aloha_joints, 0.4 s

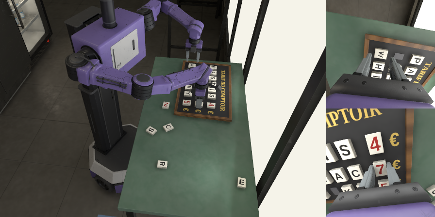R joints 83 -10 80 60 -63 -94 -105, 488 134 849, 1 1 -100, 40 -92 -1, 35. L joints 104 115 67 138 45 106 105, 295 409 892, 0 0 -100, 91 40 0, 51. Torso joints 741. Base. Camera 896 -861 1896, -37 59 -72, 84 54 1
[1.820, 2.006, 1.163, 2.405, 0.780, 1.851, 1.825, 0.55, 1.455, -0.176, 1.404, 1.039, -1.104, -1.648, -1.829, 0.37, 0.741, 0.000, 0.000, 0.000]

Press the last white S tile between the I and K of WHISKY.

[1.826, 1.968, 1.146, 2.420, 0.782, 1.843, 1.834, 0.53, 1.483, -0.170, 1.414, 1.052, -1.069, -1.676, -1.815, 0.50, 0.742, 0.000, 0.000, 0.000]
